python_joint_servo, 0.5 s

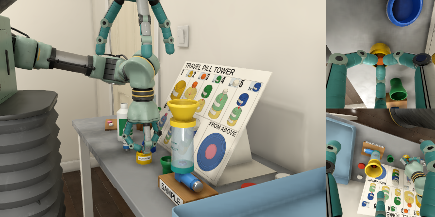R joints 119 42 -82 109 -112 138 110, 402 -202 323, 0 0 -100, 0 100 0, 142, tips 0 -82 147, 71 41 147, -71 41 147. L joints 75 17 -80 104 -145 122 75, 444 19 31, 0 0 -100, 85 53 0, 12, tips 0 13 133, 12 -7 133, -12 -7 133. Torso joints 337. Base. Camera 312 -784 340, 22 95 -22, 97 -23 0
right.servo_j([2.070, 0.739, -1.435, 1.894, -1.962, 2.401, 1.923])
right.gripper.move(0.142)
right.move_thumb(0.000, -0.082, 0.147)
right.move_index(0.071, 0.041, 0.147)
right.move_middle(-0.071, 0.041, 0.147)
left.servo_j([1.314, 0.288, -1.401, 1.820, -2.532, 2.133, 1.313])
left.gripper.move(0.012)
left.move_thumb(0.000, 0.013, 0.133)
left.move_index(0.012, -0.007, 0.133)
left.move_middle(-0.012, -0.007, 0.133)
torso.move(0.337)
base.move(0.000, 0.000, 0.000)

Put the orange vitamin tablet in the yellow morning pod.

left.gripper.move(0.022)
left.move_thumb(0.000, 0.020, 0.133)
left.move_index(0.017, -0.011, 0.133)
left.move_middle(-0.018, -0.010, 0.133)
